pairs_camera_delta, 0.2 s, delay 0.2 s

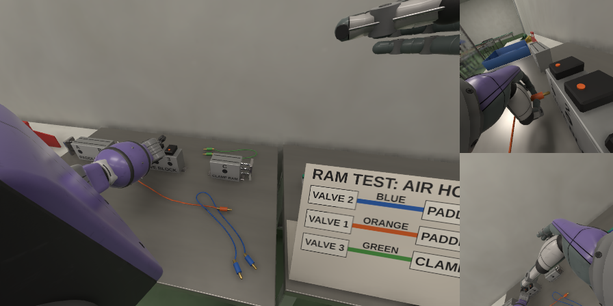R 129 -117 181, -72 -22 65, 67 -45 59, 96, tips 15 -12 123, 21 106 124, 4 106 125, -13 107 122. L -374 64 821, -12 54 83, 97 23 -2, 3, tips 18 -34 106, 18 -59 108, 6 -45 62, -10 -43 56. Base. Head 41 38. Camera 591, 0 -79 -61

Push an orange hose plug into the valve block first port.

R: position x=+0 y=+0 z=+0 rotation rx=+0.0 ry=+0.0 rz=+0.0 | L: position x=+3 y=-6 z=+8 rotation rx=+0.1 ry=+0.0 rz=+0.1 grip=-3 thumb thumb_x=+0 thumb_y=-4 thumb_z=-2 index index_x=+1 index_y=+6 index_z=-3 middle middle_x=+0 middle_y=+0 middle_z=+0 ring ring_x=+0 ring_y=+0 ring_z=+0 | base forward=+0 left=+0 turn_left=+0.0
